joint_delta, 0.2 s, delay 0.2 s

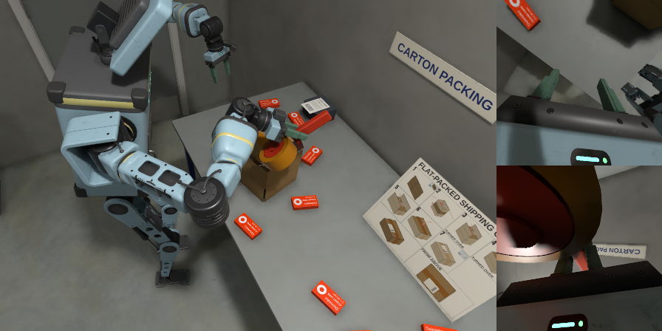R joints 106 46 -88 120 28 -84 -107, 571 -216 362, 92 -14 -37, 8 98 -18, 22. L joints 107 75 -90 127 93 -82 8, 371 309 230, 15 -14 -98, -70 -71 0, 70. Torso joints 504. Base. Camera 280 -916 1066, 12 64 -76, 99 -15 2

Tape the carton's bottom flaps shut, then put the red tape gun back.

R460578517438598434606478 L499500499499499501499500 B500500500
